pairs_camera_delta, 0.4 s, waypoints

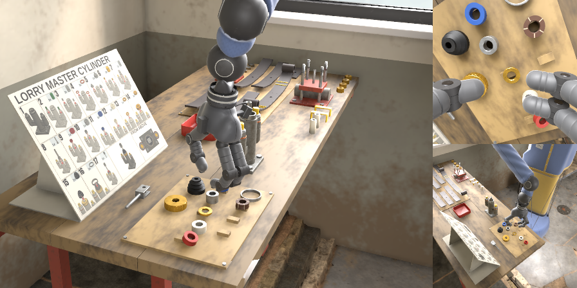R -11 71 1151, -12 86 49, 60 45 -66, 43, tips 0 -34 160, 15 31 160, -15 31 160. Base. Camera 629, 2 -91 -41

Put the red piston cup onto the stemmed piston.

position x=-31 y=+60 z=-67 rotation rx=-0.6 ry=+7.4 rz=+9.0 grip=-2 thumb thumb_x=+0 thumb_y=+0 thumb_z=-1 index index_x=+0 index_y=-2 index_z=-1 middle middle_x=+0 middle_y=-1 middle_z=+0
